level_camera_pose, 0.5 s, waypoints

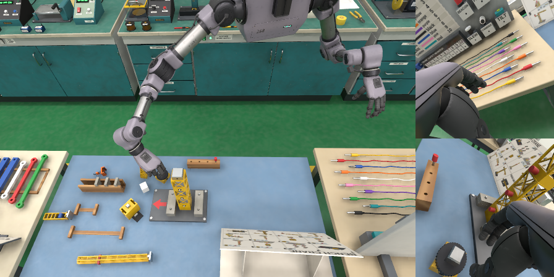R -269 978 591, 0 100 -1, 84 0 -55, 38, tips 15 20 124, 23 73 125, 5 73 125, -11 40 66, -27 37 60. L 660 833 816, 0 100 0, -24 0 97, 96, tips 15 12 123, 26 -105 124, 5 -106 125, -16 -106 122, -40 -102 103. Base. Camera 1802, -3 79 62, 100 4 0
R433745398500600499584500445038t500500500i500500500m500500500r500500500l500500500 L665708454500600500476500597096t500500500i500500500m500500500r500500500l500500500 B500500500

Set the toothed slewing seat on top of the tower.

R434751402500600500586500448039r500500499l500501499
